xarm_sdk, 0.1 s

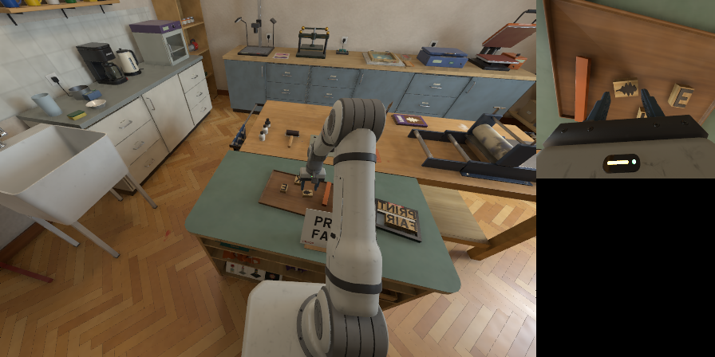R 619 -14 62, 0 -1 -100, -2 100 -1, 55. Base. Camera 4 155 769, 69 4 -73, 6 -100 0
arm.set_servo_cartesian([618.8, -14.5, 62.1, -179.7, 0.1, -179.1])
arm.set_gripper_position(425)
base.move(0.0, 0.0, 0.0)

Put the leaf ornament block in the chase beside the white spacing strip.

arm.set_servo_cartesian([618.9, -14.6, 58.9, -179.7, 0.1, -179.0])
base.move(0.1, 0.0, 0.0)
